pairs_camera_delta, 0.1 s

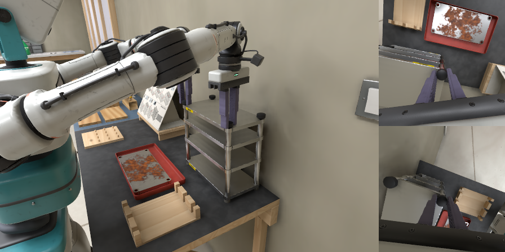R 124 -11 713, 5 92 38, -76 28 -58, 28. L -17 -106 960, 4 92 38, -75 -22 62, 28. Base. Camera 582, -5 -92 -38

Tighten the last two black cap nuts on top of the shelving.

R: position x=+0 y=+0 z=-1 rotation rx=+0.3 ry=+2.9 rz=+1.5 grip=-28 | L: position x=+0 y=-2 z=+2 rotation rx=+0.3 ry=+3.3 rz=+1.0 grip=-27 | base forward=+0 left=+0 turn_left=+0.0
